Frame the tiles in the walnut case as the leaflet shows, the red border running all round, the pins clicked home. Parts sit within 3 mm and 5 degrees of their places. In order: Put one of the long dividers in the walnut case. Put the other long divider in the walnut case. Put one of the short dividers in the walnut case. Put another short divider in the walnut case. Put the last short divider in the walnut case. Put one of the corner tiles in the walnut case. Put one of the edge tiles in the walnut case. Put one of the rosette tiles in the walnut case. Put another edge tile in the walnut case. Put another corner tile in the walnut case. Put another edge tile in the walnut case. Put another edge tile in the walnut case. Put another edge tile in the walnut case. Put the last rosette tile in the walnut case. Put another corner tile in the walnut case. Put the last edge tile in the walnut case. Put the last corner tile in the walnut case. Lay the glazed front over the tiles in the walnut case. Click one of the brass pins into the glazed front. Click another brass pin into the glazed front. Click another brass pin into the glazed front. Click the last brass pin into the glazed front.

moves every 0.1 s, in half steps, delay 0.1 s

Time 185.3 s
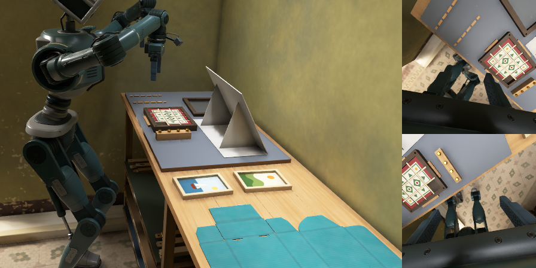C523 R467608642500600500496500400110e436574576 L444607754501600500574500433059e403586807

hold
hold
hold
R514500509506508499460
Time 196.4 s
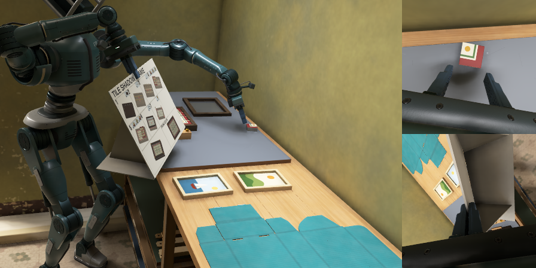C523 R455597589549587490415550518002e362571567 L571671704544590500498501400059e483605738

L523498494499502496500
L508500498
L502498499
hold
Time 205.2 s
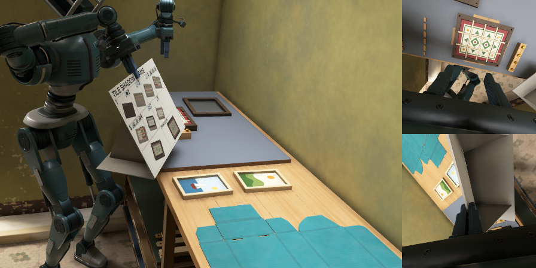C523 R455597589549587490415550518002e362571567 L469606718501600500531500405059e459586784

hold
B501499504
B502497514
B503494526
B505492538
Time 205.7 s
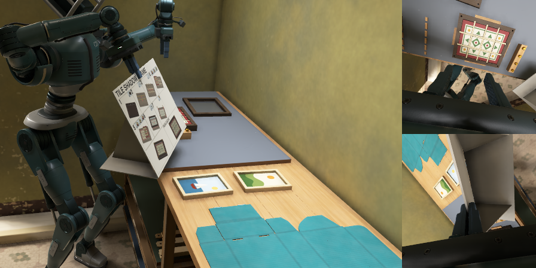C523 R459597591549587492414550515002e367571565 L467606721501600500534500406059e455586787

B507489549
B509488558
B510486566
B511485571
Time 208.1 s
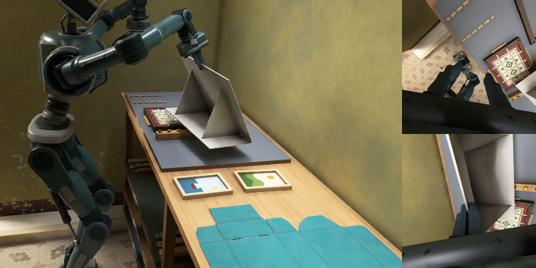C523 R514600655544587521421549463002e455571579 L434606755501600501585500447059e383586799

R558520558501512498500
R561512557501512498500
R562504560503512499500
R560502559501510498500
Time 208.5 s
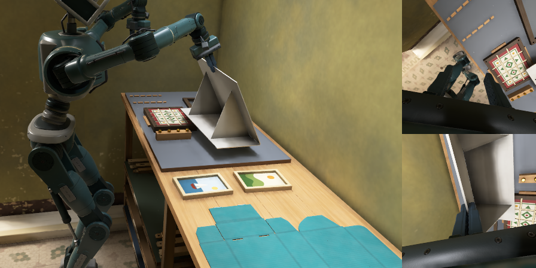C523 R526603665546587518418549470002e461571592 L434606755501600501585500447059e383586799

R555506555501510498500
R541510538501508498500
R524514521501504498500
R510508506501502498500
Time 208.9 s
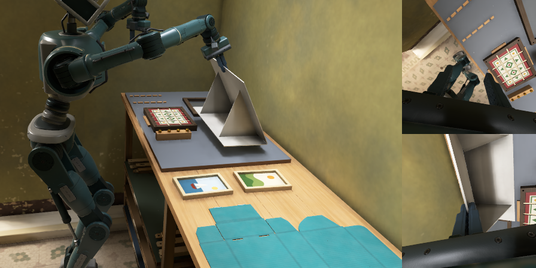C523 R537606676547587515416549475002e464574611 L434606755501600501585500447059e383586799

hold
hold
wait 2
R500498500
R499502502
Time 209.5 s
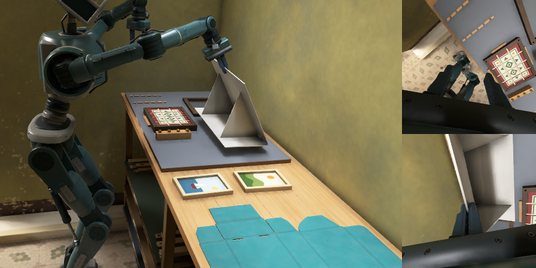C523 R537607676547587515416549476002e464575611 L434606755501600500585500447059e383586799

R501508503
R502510501
R502510501
R500510500
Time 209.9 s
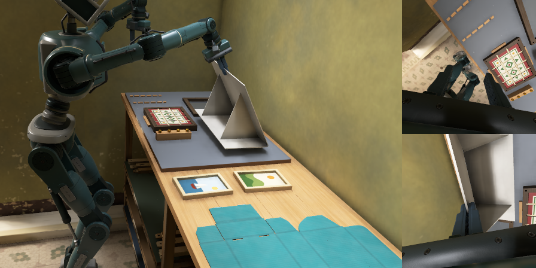C523 R537609676547587515416549476002e465576611 L434606755501600500585500447059e383586799

R500510500
R503508499
R502510501
R502510501
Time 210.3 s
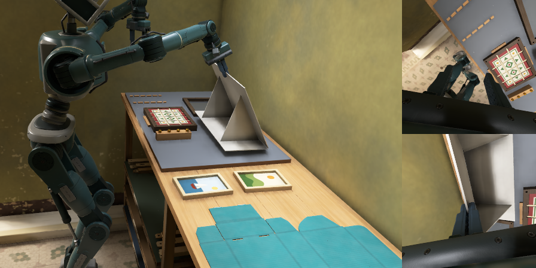C523 R538611676547587515416549476002e465577611 L434606755501600500585500447059e383586799

R499510502500502500500
R499508502
R501508503
R502508501
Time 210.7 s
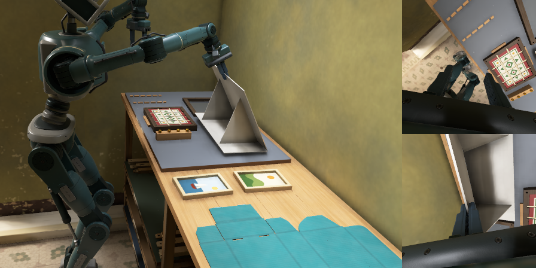C523 R538614677547587514416549476002e466578611 L434606755501600500585500447059e383586799

R500510500
R498510499
R498510499
R501510498
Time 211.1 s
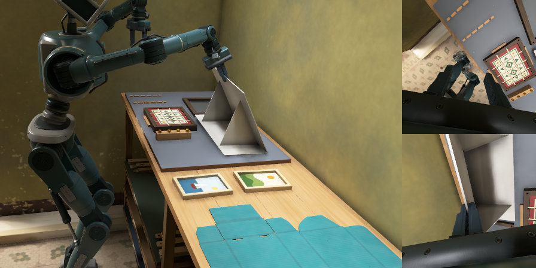C523 R538616677547587514416549476002e466578611 L434606755501600500585500447059e383586799

R501510498
R500512500
R500514500
R500514500
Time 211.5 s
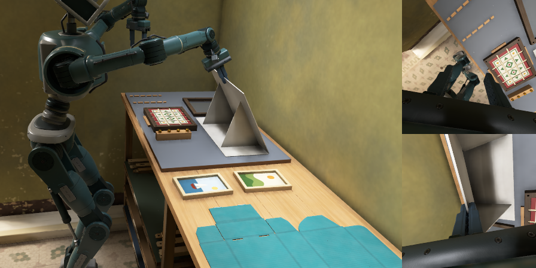C523 R538618677548587513417550476003e466579610 L433606755501600500585500447059e383586799

R500510500
R500500500502500501500
hold
hold
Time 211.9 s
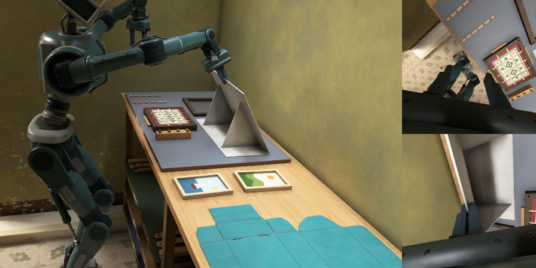C523 R538618677548586513417550475002e466579610 L434606755501600500585500447059e383586799

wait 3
R500500500503500503532
hold
R500502500
hold
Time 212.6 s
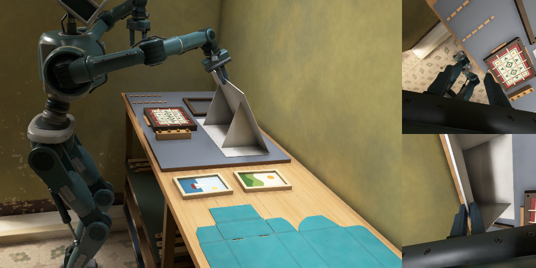C523 R538618677548587514417550476012e466579610 L434606755501600500585500447059e383586799

hold
hold
R500498500
R495488496
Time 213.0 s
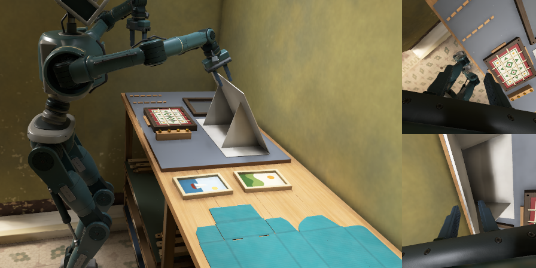C523 R538618677547587514416549476034e466580610 L434606755501600500585500447059e383586799

R488474493501500503500
R479454489
R473446487501500503500
R477454488
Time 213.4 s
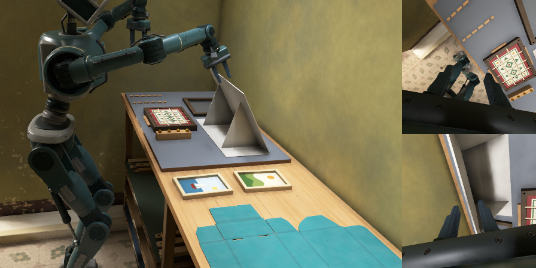C523 R535611675546587515416549476034e465575607 L434606755501600500585500447059e383586799

R486470492502500501500
R494486498
hold
hold
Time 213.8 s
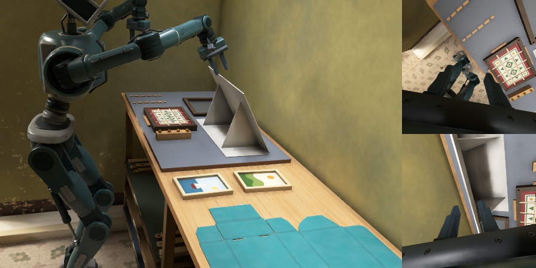C523 R532606673546588516416548477034e464573605 L434606755501600500585500447059e383586799

R493500491499500502500
R482500482498500504500
R465500464498500506500
R449500449498500510500
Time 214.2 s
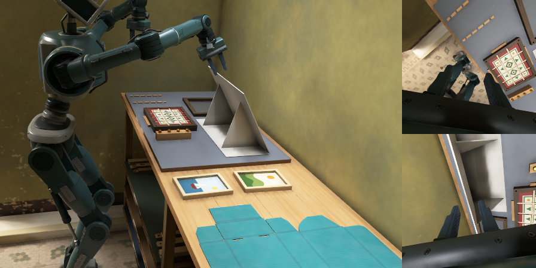C523 R529606671544588515415547476034e463573600 L434606755501600500585500447059e383586799

R435500432497500512500
R426502422495500513500
R422502421494500515500
R420502420493500517500
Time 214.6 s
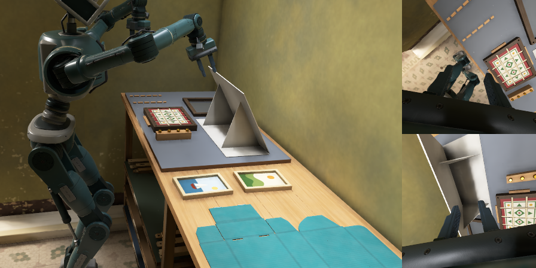C523 R515606656537592513411539475034e458572583 L434606755501600500585500447059e383586799

R421502418495500517500e462500424
R419502417496500516500
R419500417494500515500
R420500420493500517500
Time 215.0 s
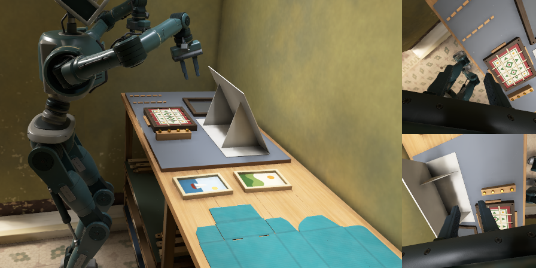C523 R497607639527596510408528474034e449573567 L434606755501600500585500447059e383586799

R420498420495500517500
R420498420496500516500
R421498418494500515500
R421498418493500517500e442520446
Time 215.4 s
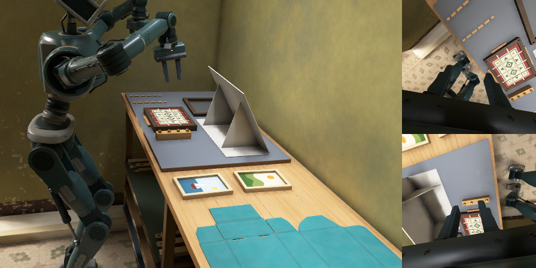C523 R482606624517598507405519473034e441577556 L434606755501600500585500447059e383586799

R421498418493500517500
R422496421494500515500
R430496428497500514500
R442498442497500512500
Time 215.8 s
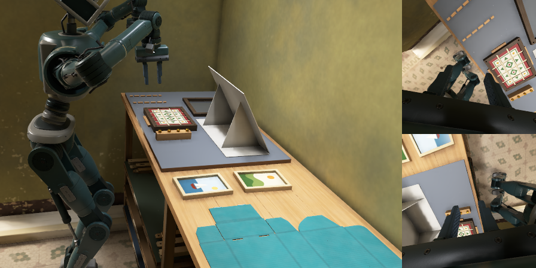C523 R463606604506600503404507473034e426585543 L434606755501600500585500447059e383586799

R459498457496500509500e463510480
R474498474497500507500e470496488
R487498488e486494497
Re497496501
